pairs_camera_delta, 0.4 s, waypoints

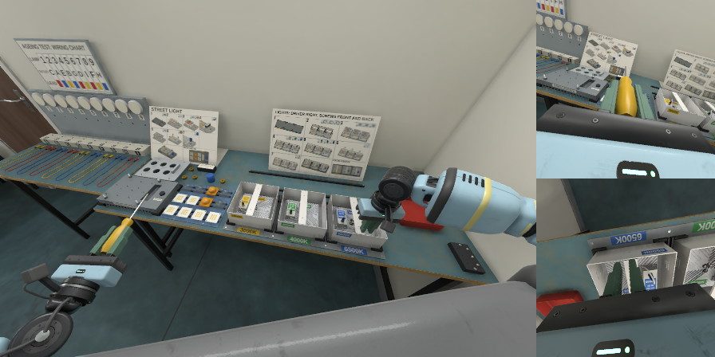R 329 167 594, 0 74 67, -99 -8 9, 13. L -387 140 468, 4 -67 74, 100 2 -3, 26. Base. Head -8 42. Camera 638, 0 -74 -67

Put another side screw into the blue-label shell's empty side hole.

R: position x=+39 y=-1 z=-5 rotation rx=-1.2 ry=+15.1 rz=+12.4 | L: position x=+0 y=+0 z=+0 grip=-25 | base forward=+0 left=+0 turn_left=+0.0 | head pan=-0.1 tilt=-0.1
